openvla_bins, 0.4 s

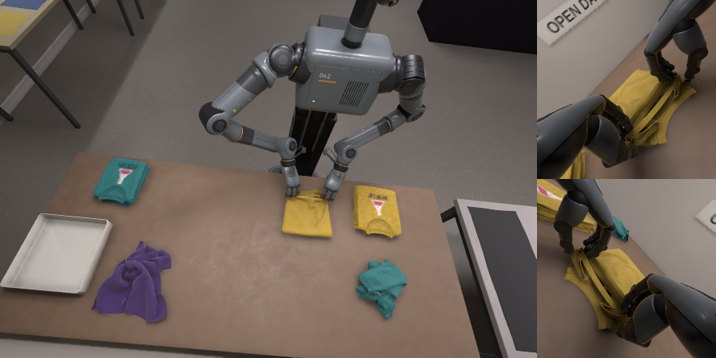R 108 51 1186, -9 60 80, 29 78 -55, 22, tips 17 27 123, 25 65 124, 6 66 124, -14 66 121. L 268 65 1186, -9 60 80, 38 -72 58, 22, tips 17 -27 124, 25 -65 125, 6 -66 125, -14 -66 121. Base. Camera 1085, 7 -49 -87

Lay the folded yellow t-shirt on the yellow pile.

127 114 137 144 131 130 78 128 124 128 128 131 128 128 132 128 128 131 128 131 114 137 143 128 129 76 128 131 128 128 124 128 128 125 128 128 125 128 128 128 128
